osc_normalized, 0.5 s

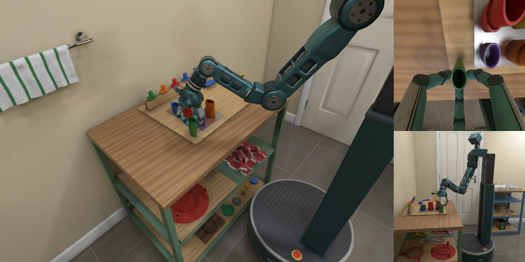R 456 303 94, 0 0 -100, -55 -83 0, 32, tips 0 -25 153, 21 12 153, -22 12 153. Base. Camera -109 806 679, 56 -52 -65, -71 -70 -6

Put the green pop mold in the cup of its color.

[0.010, -0.006, 0.148, -0.001, 0.001, 0.014, 0.79, 0.000, 0.042, -0.018, -0.057, -0.029, -0.034, 0.060, -0.033, -0.025, 0.000, 0.000, 0.000]
